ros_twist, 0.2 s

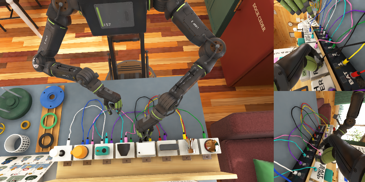R 484 -42 168, 73 0 -68, 0 100 -1, 12, tips 15 28 124, 15 66 125, 6 43 74, -10 40 66, -22 39 59. L 614 100 151, 70 1 -71, 0 100 1, 0, tips 13 -35 124, 16 -56 125, 7 -45 63, -10 -43 56, -22 -42 51. Base. Camera 705 96 988, -37 -2 -93, 5 100 -4

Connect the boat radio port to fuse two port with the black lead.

right_twist: {linear: {x: -0.002, y: 0.000, z: 0.001}, angular: {x: 0.00, y: 0.00, z: 0.00}}
right_gripper: {position: 0.012}
right_thumb: {thumb_x: 0.000, thumb_y: 0.000, thumb_z: 0.000}
right_index: {index_x: 0.000, index_y: 0.000, index_z: 0.000}
right_middle: {middle_x: 0.000, middle_y: 0.000, middle_z: 0.000}
right_ring: {ring_x: 0.000, ring_y: 0.000, ring_z: 0.000}
right_little: {little_x: 0.000, little_y: 0.000, little_z: 0.000}
left_twist: {linear: {x: 0.000, y: 0.000, z: 0.000}, angular: {x: 0.00, y: 0.00, z: 0.00}}
left_gripper: {position: 0.001}
left_thumb: {thumb_x: 0.002, thumb_y: 0.089, thumb_z: 0.028}
left_index: {index_x: -0.015, index_y: -0.083, index_z: 0.031}
left_middle: {middle_x: 0.000, middle_y: 0.000, middle_z: 0.000}
left_ring: {ring_x: 0.000, ring_y: 0.000, ring_z: 0.000}
left_little: {little_x: 0.000, little_y: 0.000, little_z: 0.000}
cmd_vel: {linear: {x: 0.000, y: 0.000}, angular: {z: 0.00}}
